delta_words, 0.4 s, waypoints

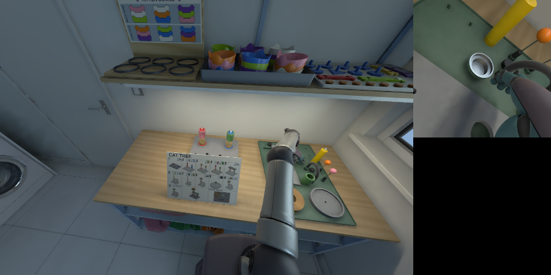R 572 779 608, -21 98 4, 97 21 -12, 96, tips 15 -34 109, 21 127 110, 4 128 111, -12 128 107, -30 123 86. Base. Camera 861, 0 69 73, 100 0 0

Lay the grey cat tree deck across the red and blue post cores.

R down 8t500500500i500500500m500500500r500500500l500500500 B500500500
